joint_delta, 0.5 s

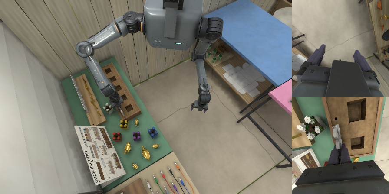R joints 78 55 -116 98 -55 -12 91, 411 -338 917, 0 0 -100, -65 76 0, 11. L joints -21 -4 13 108 -9 -86 -5, 300 299 838, 0 0 -100, 0 -100 0, 94. Torso joints 585. Base. Camera 891 49 2117, -44 -14 -89, -19 98 -6

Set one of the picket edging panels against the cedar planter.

R488494500487510498500519 L500500501500500500500500 B500500500
